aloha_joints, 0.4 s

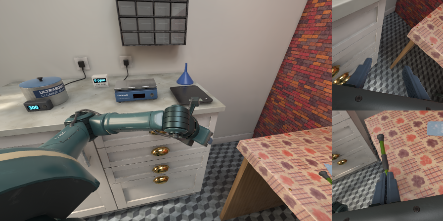R joints 63 77 -62 131 -110 53 24, 452 -221 123, 58 39 -71, 55 -84 -1, 1. L joints 63 52 -62 130 -140 83 62, 490 168 119, 70 -10 -70, -14 -99 1, 60. Torso joints 253. Base. Head 35 30. Camera 103 52 455, 71 49 -51, 57 -82 0
[1.095, 0.901, -1.086, 2.262, -2.437, 1.451, 1.080, 0.55, 1.103, 1.342, -1.088, 2.283, -1.915, 0.927, 0.419, 0.01, 0.253, 0.000, 0.000, 0.000, 0.611, 0.532]

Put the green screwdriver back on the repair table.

[1.096, 0.899, -1.087, 2.262, -2.438, 1.454, 1.080, 0.55, 1.102, 1.345, -1.088, 2.285, -1.916, 0.924, 0.420, 0.00, 0.253, 0.005, -0.004, 0.165, 0.610, 0.532]
